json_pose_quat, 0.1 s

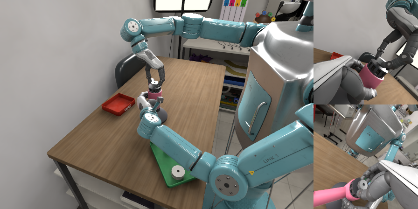R 516 -91 194, 1 -1 -100, -88 48 -1, 26, tips 15 24 125, 25 65 126, 6 66 126. L 514 -92 117, -42 -88 -22, -90 43 0, 52, tips 15 -14 124, 21 -81 125, 4 -81 125. Base. Camera 425 541 541, 10 -80 -59, -99 -13 0
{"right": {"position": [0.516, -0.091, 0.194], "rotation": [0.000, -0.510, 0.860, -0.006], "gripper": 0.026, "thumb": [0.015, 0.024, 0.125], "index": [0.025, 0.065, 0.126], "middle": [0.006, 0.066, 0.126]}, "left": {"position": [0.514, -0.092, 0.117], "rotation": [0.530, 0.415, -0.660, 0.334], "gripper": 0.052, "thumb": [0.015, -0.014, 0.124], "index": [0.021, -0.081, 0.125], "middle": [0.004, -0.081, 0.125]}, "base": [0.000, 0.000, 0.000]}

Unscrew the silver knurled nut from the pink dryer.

{"right": {"position": [0.515, -0.090, 0.194], "rotation": [0.002, -0.315, 0.949, -0.005], "gripper": 0.044, "thumb": [0.015, 0.018, 0.124], "index": [0.024, 0.078, 0.125], "middle": [0.006, 0.074, 0.125]}, "left": {"rotation": [0.530, 0.416, -0.660, 0.333], "gripper": 0.037, "thumb": [0.018, -0.050, 0.114], "index": [0.020, -0.057, 0.120], "middle": [0.004, -0.066, 0.121]}}
